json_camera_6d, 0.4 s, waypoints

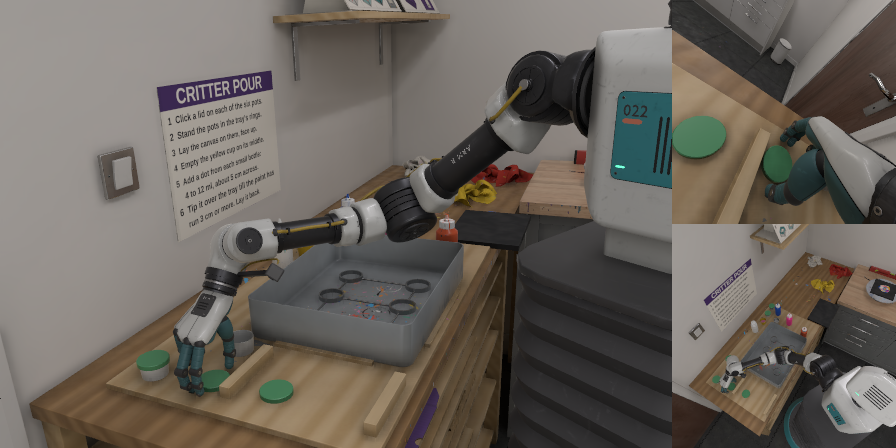R -209 254 970, 5 95 31, -50 29 -81, 68, tips 15 5 124, 24 88 125, 6 88 125, -10 40 66, -22 39 59. Base. Camera 568, -4 -95 -32
{"arm": {"position": [-0.209, 0.254, 0.970], "rotation": [0.863, 0.119, -0.492, -0.504, 0.294, -0.812], "gripper": 0.068, "thumb": [0.015, 0.005, 0.124], "index": [0.024, 0.088, 0.125], "middle": [0.006, 0.088, 0.125], "ring": [-0.010, 0.040, 0.066], "little": [-0.022, 0.039, 0.059]}, "base": [0.000, 0.000, 0.000]}

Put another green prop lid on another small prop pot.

{"arm": {"position": [-0.209, 0.258, 0.973], "rotation": [0.862, 0.122, -0.491, -0.504, 0.295, -0.812], "gripper": 0.052, "thumb": [0.015, 0.016, 0.124], "index": [0.024, 0.081, 0.126], "middle": [0.006, 0.081, 0.125], "ring": [-0.010, 0.040, 0.065], "little": [-0.021, 0.039, 0.059]}, "base": [0.000, 0.000, 0.000]}
